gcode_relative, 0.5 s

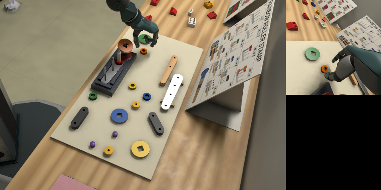R 559 -22 55, 0 0 -100, 100 -8 0, 26, tips 15 18 124, 16 75 125, 6 43 74. Base. Camera 289 -805 763, 22 59 -78, 97 -24 10

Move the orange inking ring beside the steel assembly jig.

G91 G1 X-0.3 Y5.3 Z-27.2 A0.0 B0.0 C0.5 S19.4
M100 (thumb) -0.1 5.3 0.0
M100 (index) 0.1 -4.2 0.0
